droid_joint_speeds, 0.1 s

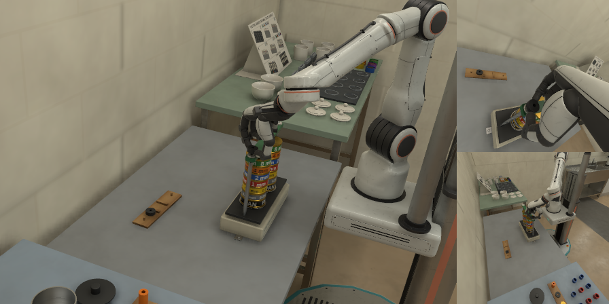R joints -51 -7 126 -67 83 86, 418 212 1022, 3 -4 -100, 76 -64 5, 17, tips 24 39 154, 25 91 157, 9 64 89, -14 60 80, -31 59 72. Torso joints 493. Base. Camera 60 1488 1688, 29 -84 -45, -93 -37 9

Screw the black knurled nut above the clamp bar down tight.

[0.06, -0.08, 0.07, 0.00, -0.03, -0.04, 0.88, 0.000, 0.000, 0.000, -0.010, 0.010, 0.000, 0.000, -0.010, 0.035, 0.001, -0.005, 0.011, 0.002, -0.010, 0.025, 0.000, 0.000, 0.000, 0.00]
